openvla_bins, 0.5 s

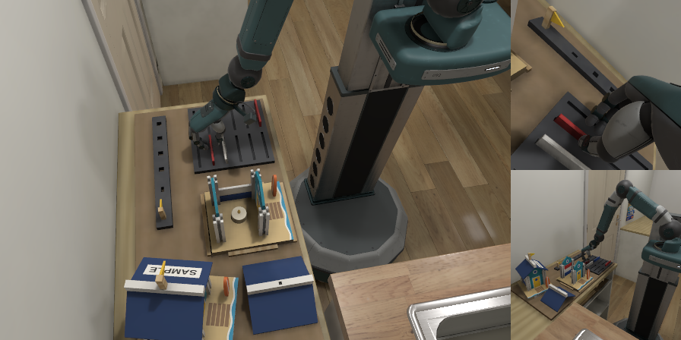R -116 -70 1026, 8 55 83, -98 19 -3, 14, tips 16 33 124, 21 63 125, 4 62 125. Base. Camera 1741, 1 -56 -83

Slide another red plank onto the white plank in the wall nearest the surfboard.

127 136 138 129 128 128 31 128 129 128 128 127 128 128 128 128 128 128 128
